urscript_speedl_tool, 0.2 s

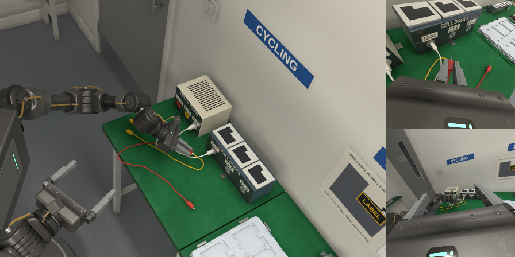R -109 933 532, 56 7 83, 83 4 -56, 110. L 180 1390 951, 80 56 -19, -23 0 -97, 13. Base. Camera 1486, 11 79 60, 99 -14 0

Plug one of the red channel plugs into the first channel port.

speedl(in_tool([0.000, 0.000, 0.000, 0.00, 0.00, 0.00]), a=5) # right
rq_move(0) # right
speedl(in_tool([-0.064, -0.184, -0.103, 0.55, 0.00, -0.39]), a=5) # left
rq_move(255) # left
set_base([0.000, 0.000, 0.00])
